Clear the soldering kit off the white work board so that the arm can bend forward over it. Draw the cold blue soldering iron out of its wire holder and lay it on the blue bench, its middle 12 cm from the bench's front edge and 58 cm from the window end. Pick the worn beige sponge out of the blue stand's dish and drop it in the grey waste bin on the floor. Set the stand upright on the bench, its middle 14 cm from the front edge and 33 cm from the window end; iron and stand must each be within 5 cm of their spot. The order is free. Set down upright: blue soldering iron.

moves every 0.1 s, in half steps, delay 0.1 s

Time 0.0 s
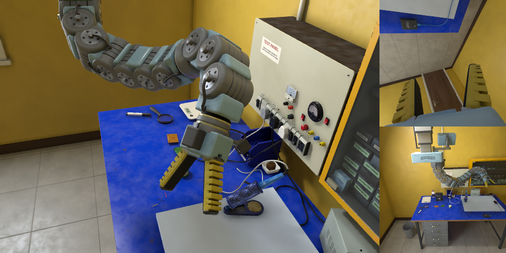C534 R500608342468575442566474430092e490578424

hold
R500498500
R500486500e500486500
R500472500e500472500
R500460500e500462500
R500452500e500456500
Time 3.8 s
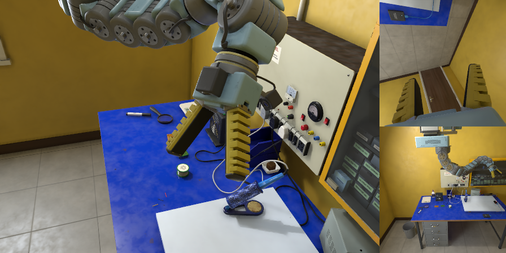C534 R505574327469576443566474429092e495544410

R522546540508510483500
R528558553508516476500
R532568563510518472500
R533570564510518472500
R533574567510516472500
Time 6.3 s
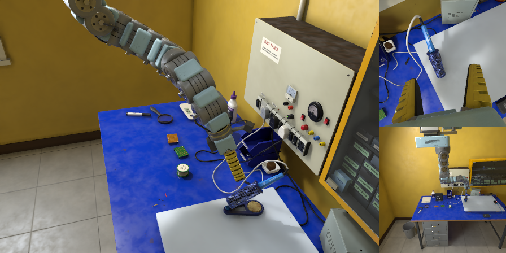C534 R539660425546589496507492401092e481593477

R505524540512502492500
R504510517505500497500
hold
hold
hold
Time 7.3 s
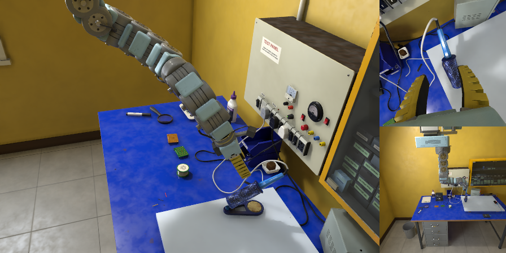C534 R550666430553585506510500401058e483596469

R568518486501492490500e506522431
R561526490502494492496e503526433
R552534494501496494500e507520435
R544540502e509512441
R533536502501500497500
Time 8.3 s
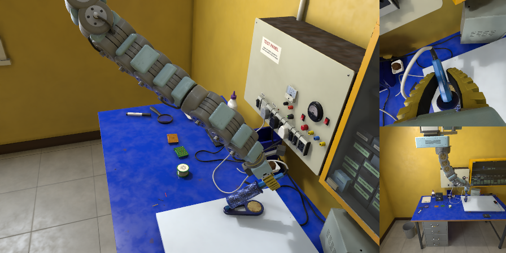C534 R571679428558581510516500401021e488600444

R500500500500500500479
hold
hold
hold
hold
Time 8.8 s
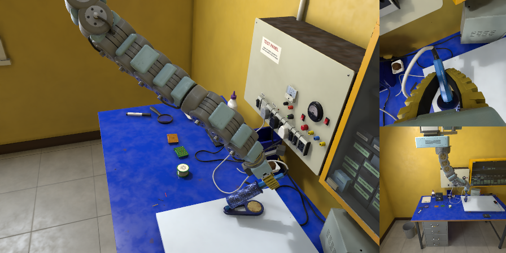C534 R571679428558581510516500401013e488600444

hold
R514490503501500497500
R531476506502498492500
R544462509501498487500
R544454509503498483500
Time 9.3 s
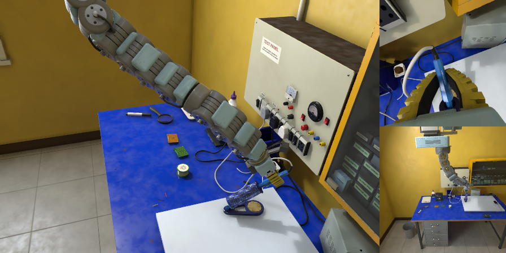C534 R578673430563577511517500402013e490598443

R538442510505500475500
R529432507507500467500
R522432507506500462500
R518430502506500462500
R504444507504504478500
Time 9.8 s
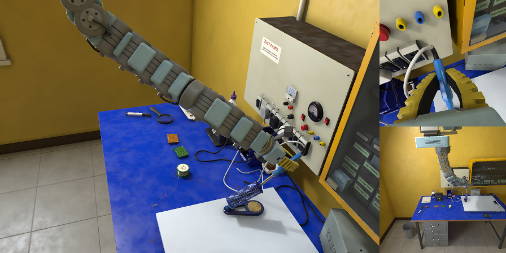C534 R585655431582555514517500401013e486599449

R488462508501510494500
R482472512499512503500
R481474511499512503500
R472478509501514504500
R448492513501518504500
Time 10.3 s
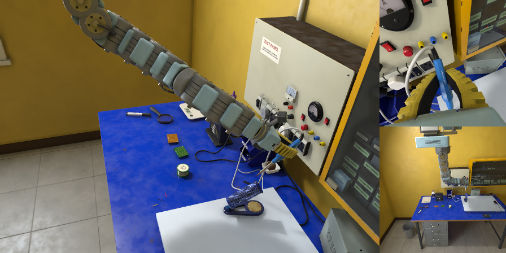C534 R579647434582556506507501400013e485597467

R430500513501524504500
R414510515502528506500
R404516514502530506500
R394518514501532504500e440508591
R392518515501532504500e427516585
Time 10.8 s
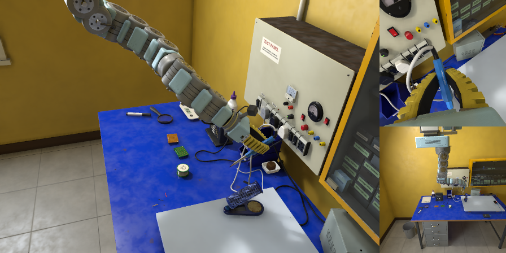C534 R552649437579559485479502402013e474597492

R392516515501532504500e426510581
R394514514501534504500e426508573
R392516515501534504500e420506571
R392514512501532504500e425496565
R389516514502534503500e425494560
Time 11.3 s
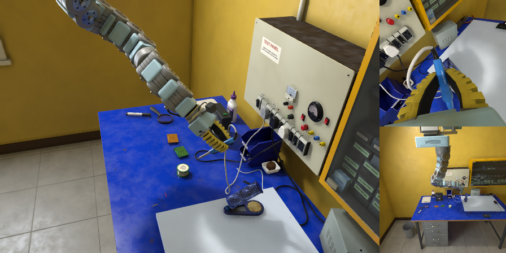C534 R526652440571562466455503411013e453599511

R391514513502534503500e421492555
R389516514501534504500e419490552
R391512513501532504500e425482546
R391514513501532504500e435472543
R391514513501534504500e449462542
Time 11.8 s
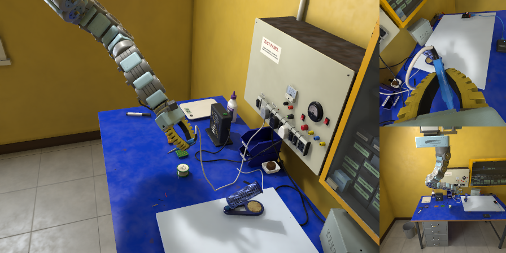C534 R496655444556565448430503428013e432595523

R404512511501530504500e453464531
R425510510501522504500e458482521
R441508506499518503500e455490508
R444506506499518503500e451496506
R444506506501516502500e448496501
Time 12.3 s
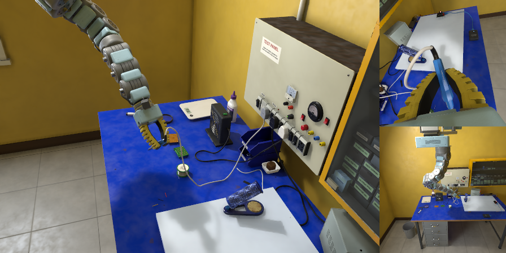C534 R476658446543566439417502444013e417591528

R444506506501516502500e443496495
R444506506499516503500e444496492
R447504507499516503500e446494488
R448506506501518502500e446498481
R450506505504518502500e444500475
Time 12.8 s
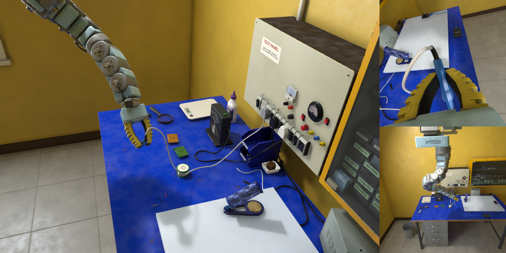C534 R461660448533567434410501457013e401590525

R454506507504516502500e444500467
R454506507502516503500e446502462
R453508510502516503500e448502455
R455510516505516504500e452500450
R456516520508518504500e461504449
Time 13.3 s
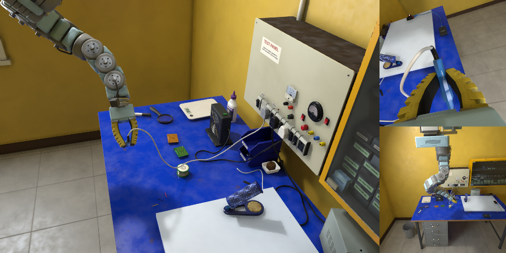C534 R448661451523569432405501469013e386590513

R458518523509518503500e469502451
R457522529511518505500e477504455
R456536539519522507500e487512458
R460550548526524507500e497518466
R473556539528520505500e502534474
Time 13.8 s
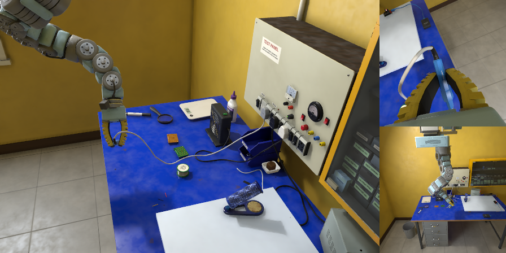C534 R437669459509579439401502487013e380592502

R490558528528514505500
R501556519527510504500
R506550513523504502500
R509544506519502499500e507542457
R514542503517502501500
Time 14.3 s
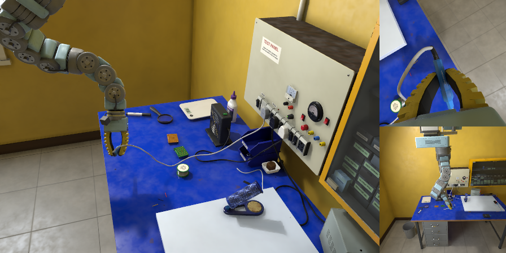C534 R437685463502590457400500496013e382605493

R516540502517500501500
R514542503519500499500
R513546501519502499500
R514548500519502499500e520524465
R514548500519502499500e520520462
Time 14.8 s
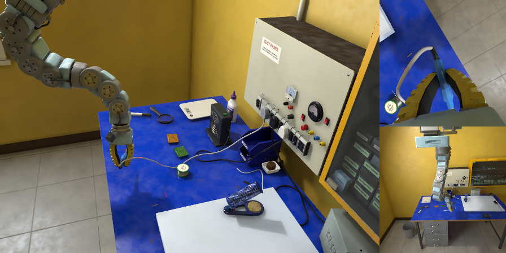C534 R441697463501596471400500497013e387613484

R514556500522500500500e527522461
R521574503527502501500e538528453
R526580499528502498500
R515568497519502499500
R507552500511502498500
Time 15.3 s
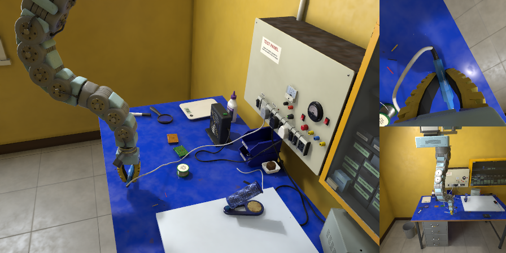C534 R446718463500600492400500500013e398621474

R499538503504500499500
R500526500
hold
R497502502
hold
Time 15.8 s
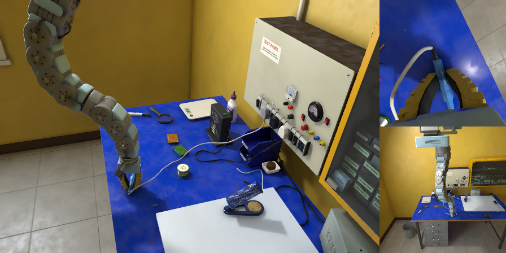C534 R446723463500600493400500499013e401624474

hold
R500500500500500500514
R500500500500500500507
hold
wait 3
R500500500500500500512
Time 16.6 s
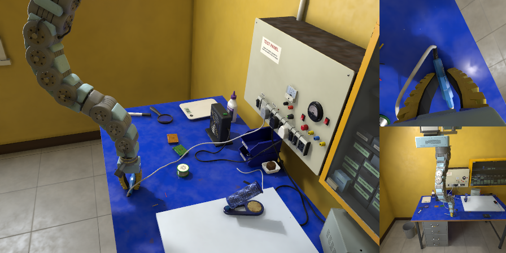C534 R446723463500600493400500499020e400624474

hold
hold
hold
R500500500500500500519
hold
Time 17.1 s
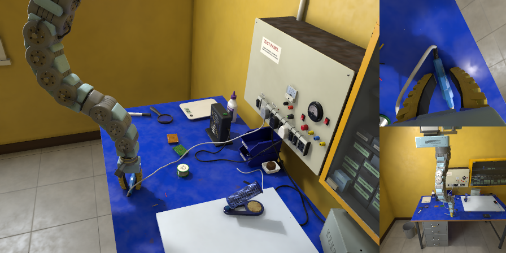C534 R446723463500600494400500499051e400624474

hold
hold
R499502503
R500502514
R500500532
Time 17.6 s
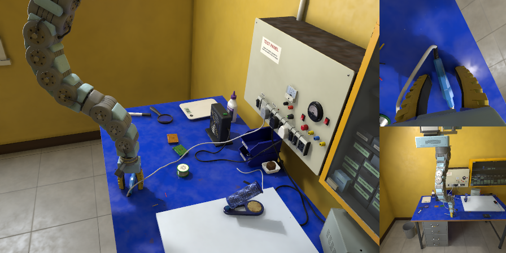C534 R446723463500600493400500499053e401624475

R500500553e496500534
R498496559e496500544
R499478556493500500500e489492563
R500456546483500499500e482480574
R500434524476500500500e481470575
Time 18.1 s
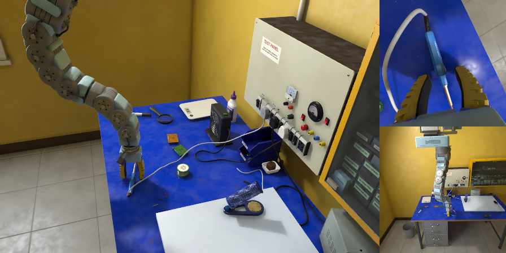C534 R446716478500599485400500499053e398622489

R496422508469500501500e480462571
R494422499467500501500
R499430498471500500500
R501444497478500500500
R499464496484500501500
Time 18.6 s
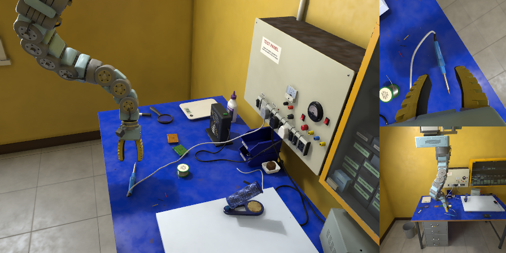C534 R444697479501593462400500499053e393612505

R499482498
R500494500496500501500
hold
hold
R513496494500494500500
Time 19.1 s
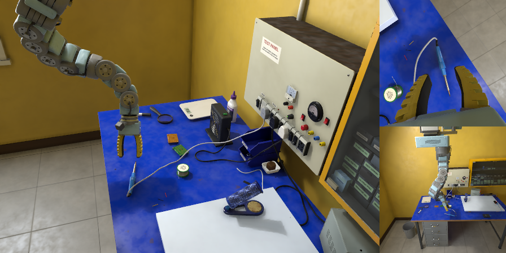C534 R444696478500591459400500499053e393610507

R525490488499488498500
R544482475499480498500e507510464
R557478469499472498500
R568474462498466497500
R569474463498464497500
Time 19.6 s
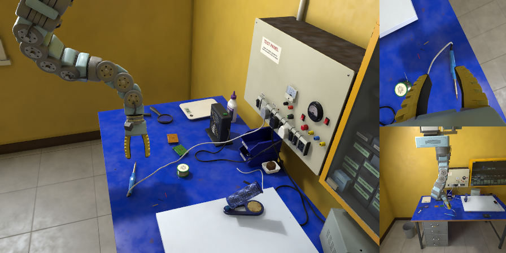C534 R457691472510591460403501478053e396613497

R570474460497464499500
R568476462497464499503
R570478460498464497500e527508429
R571480462498464497500e529506428
R571480462498464497500e534502432
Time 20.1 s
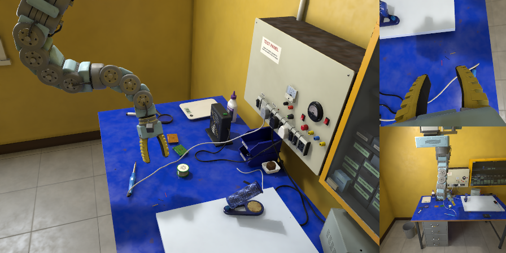C534 R476685461525590464416502446056e404616479

R569482463498464497505
R565484461498464497500
R566484463499464498500
R569482463498464497500
R571482462499464496505
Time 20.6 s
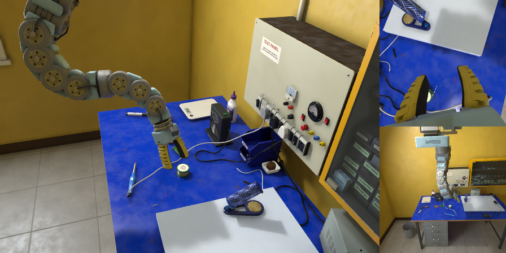C534 R496680451538589473439502420062e415614461

R565484461499464498500e546470421
R566484463498464497500
R569484463498464497500
R568484464499464498504
R565484461499464498500
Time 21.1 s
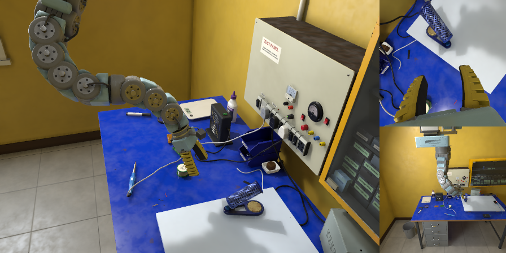C534 R514676440546588486470501405072e430605441

R568482464499464496500
R562486463499466498500
R561484469498468497503
R548486478498476497500
R527494487499484498500
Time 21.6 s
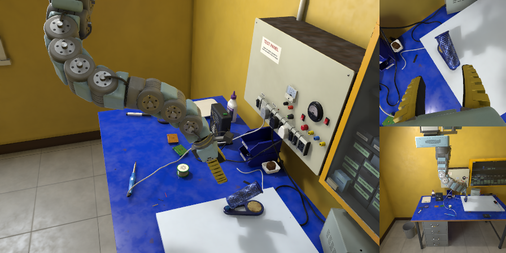C534 R531671431550587501500501400076e444598430

R514498496
hold
hold
hold
R510510493500496500500
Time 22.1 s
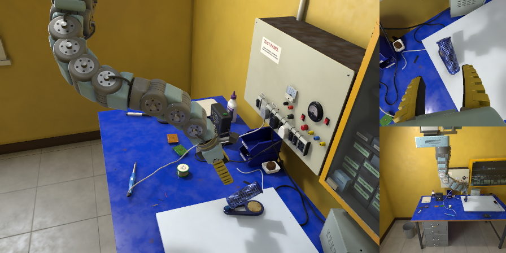C534 R533671431550586502503500400076e446597430

R522520486499492498500
R535530477498490497500
R540544473499486496500
R545550477499488496500
R539552486499492498500
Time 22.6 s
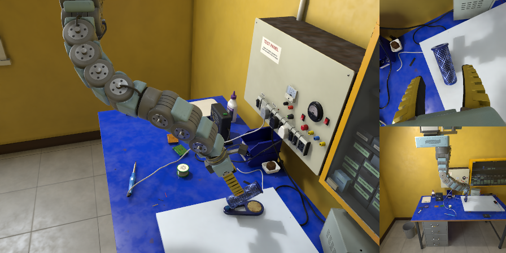C534 R544682424553585509515501401076e457604433

R534550497
R527546501
R519540504497500502500
R518528505
R508518502
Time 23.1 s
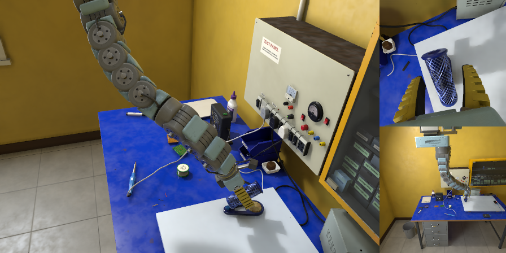C534 R550691424552585509516500401076e471608440

hold
hold
R498500501500500500468
hold
hold
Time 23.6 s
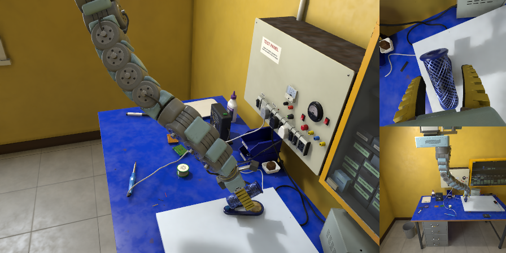C534 R550692425552585509516500401062e472609441

hold
hold
hold
R500500500500500500491
hold
hold
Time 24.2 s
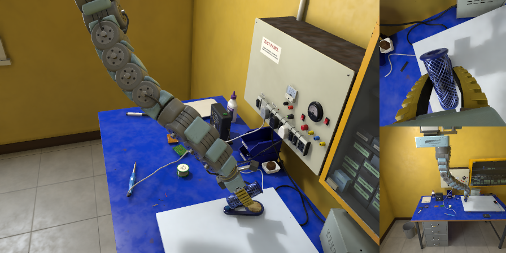C534 R550692425552585509516500401039e472609441

hold
R500500500500500500490
R500500500500500500490
R500500500500500500490
hold
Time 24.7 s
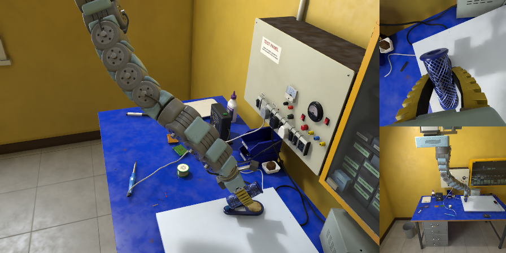C534 R550692425552585508516500401038e472609441

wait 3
R500482500
R498462501500498500500
R489446512502492499500
R473442525502484499500e446476466
R455462544502472499500
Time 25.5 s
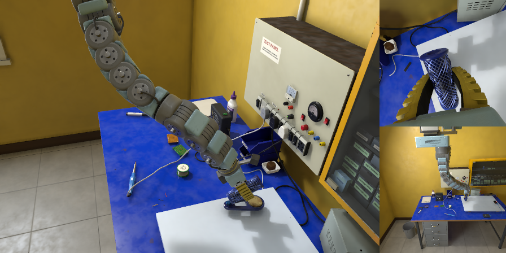C534 R548683426552585510519499402038e463605436

R445486558503464501500
R439498563503462501500
R439502563503460501500
R439502563504460499500
R439502560503460501500e462502497
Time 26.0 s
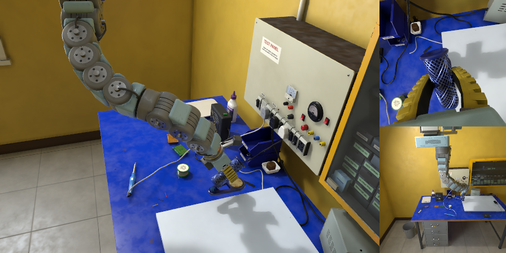C534 R531680444545585528553499415038e449605434

R437502561503460501500e466498496
R440500562503462501500e469500501
R437502561503462501500e471502503
R437502561500460500500e472500505
R439500563500460500500e477500506
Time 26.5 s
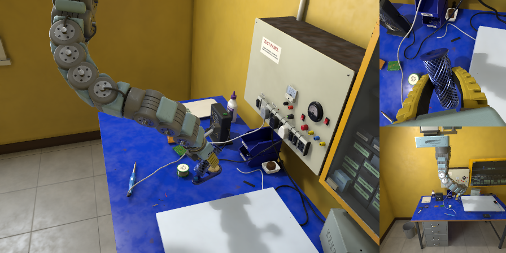C534 R516680458534585540577499437038e440605434

R440500562503462501500e480500506
R436502560504462502500e483502507
R437502561501460502500e485502510
R437500561500460500500e488502511
R439500560503462501500e489500509
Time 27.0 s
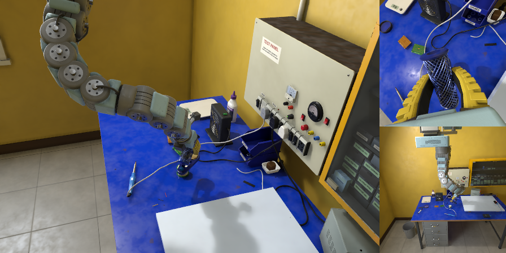C534 R497681477516585550596499471038e434605436

R436500560503462501500e493504512
R437500561501460502500e494502513
R437502561501460502500e498504516
R438502558501462502500e501504516
R436500560501462502500e502504518
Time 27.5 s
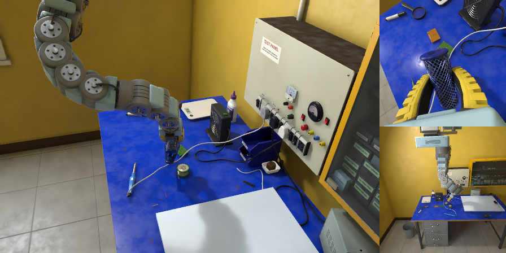C534 R482681491499585553600500503038e433605440

R437500561501462502500e503506519
R439500560501462502500e506508523
R438500558501462502500e505510526
R438500558501462502500e507512529
R436500560501460502500e510512532
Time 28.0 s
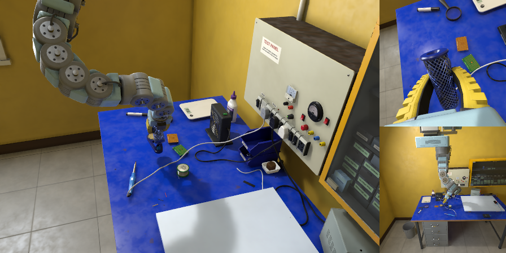C534 R464682509479585548591500541038e434608446

R437500561501460502500e512514535
R439500560500462500500e511514538
R439500560502462499500e512516543
R438500558501462502500e512518547
R439502560501462502500e514520553
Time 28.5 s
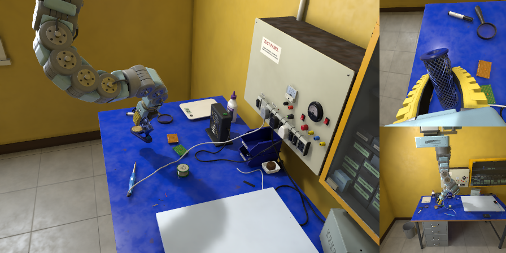C534 R448682524465585539573500568038e436612457

R442508558501464502500e513520556
R454532546500472500500e511524553
R468558531500480500500
R483570514500488500500
R495570503
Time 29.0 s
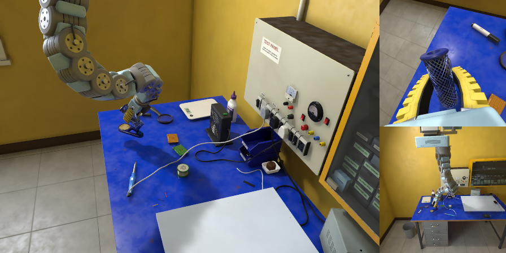C534 R436692536454584528553500585038e439619471

R499556498
R502544499
R502530499e487512513
R499522496e483510511
R499510498
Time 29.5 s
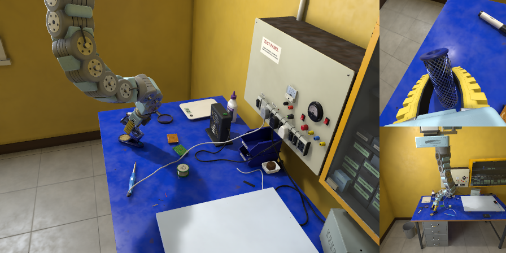C534 R435706536455585528552500585038e438624475

hold
hold
R500500500500500500515
R500500500500500500508
hold
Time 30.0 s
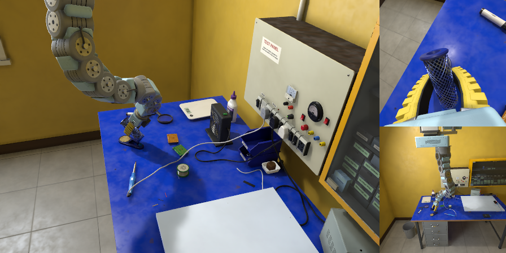C534 R435706536455585528552500585048e437624475

hold
R498500501500500500523
hold
R500500500
hold
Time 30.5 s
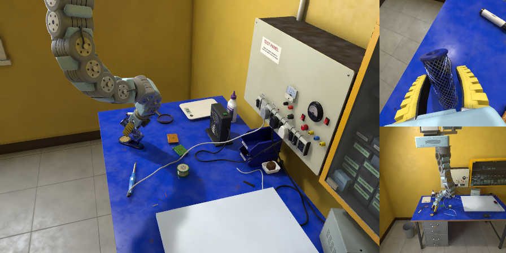C534 R435706536455585528552500585071e437624475

hold
hold
R508484494
R518466488500502500500
R527446479500506500500
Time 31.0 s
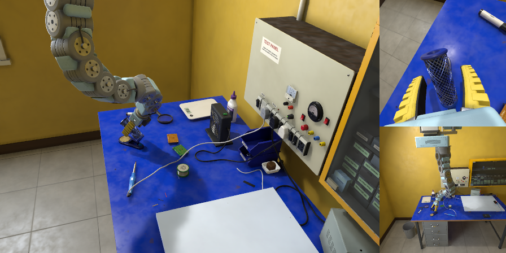C534 R438701534455585528553500585072e438622473

R525438473501512502500
R505456475502522503500
R484486480502532503500
R473498485504538502500
R469502482504538502500e432494456
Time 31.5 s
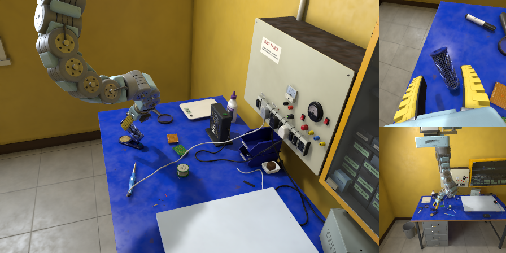C534 R436693528464584541574499568072e428618462

R473502485504538502500
R472500483504538502500
R472500487503540501500
R470502484503538501500
R471500486504538502500
